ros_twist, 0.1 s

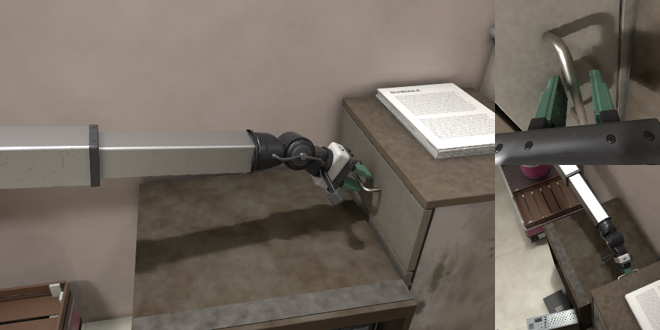R 1168 124 74, 86 0 -50, -50 0 -86, 30. Camera 777 -639 665, 14 82 -56, 99 -17 0

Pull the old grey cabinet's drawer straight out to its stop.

twist: {linear: {x: 0.000, y: 0.000, z: 0.000}, angular: {x: 0.00, y: 0.00, z: 0.00}}
gripper: {position: 0.000}
